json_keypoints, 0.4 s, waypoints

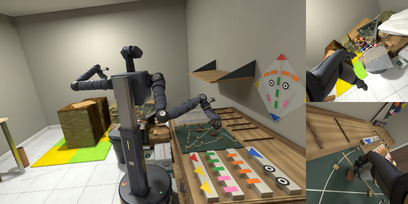R -46 -651 919, -1 1 -100, -62 -78 0, 2, tips 15 40 124, 24 61 125, 6 53 125, -10 42 59, -22 40 53. L 319 500 1210, 0 -1 -100, -97 -26 0, 96, tips 15 12 123, 21 -106 124, 4 -106 125, -13 -107 122, -28 -104 102. Base. Camera -1091 -650 1427, 89 38 -27, 36 -93 -11
{"right": {"points": [-44.2, -652.7, 1038.7, -38.8, -642.7, 918.8, -52.2, -659.6, 918.7], "thumb": [15.3, 40.5, 124.2], "index": [23.6, 61.3, 125.5], "middle": [5.9, 52.8, 125.3], "ring": [-9.8, 41.9, 58.8], "little": [-21.8, 40.3, 53.5]}, "left": {"points": [318.9, 500.4, 1330.4, 262.9, 484.7, 1210.4, 375.0, 514.9, 1210.3], "thumb": [15.1, 12.0, 123.1], "index": [21.1, -105.7, 124.2], "middle": [4.0, -106.2, 125.3], "ring": [-12.5, -106.9, 121.5], "little": [-28.1, -104.4, 102.2]}, "base": [0.0, 0.0, 0.000]}

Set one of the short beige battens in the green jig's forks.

{"right": {"points": [-129.6, -626.8, 1033.3, -122.2, -619.7, 913.4, -137.1, -633.0, 913.3], "thumb": [15.3, 46.3, 122.5], "index": [23.3, 59.9, 124.5], "middle": [5.5, 47.3, 122.6], "ring": [-9.9, 41.6, 59.0], "little": [-21.5, 40.3, 53.4]}, "left": {"points": [318.7, 499.2, 1330.1, 263.0, 484.6, 1209.9, 375.0, 514.8, 1210.3]}}
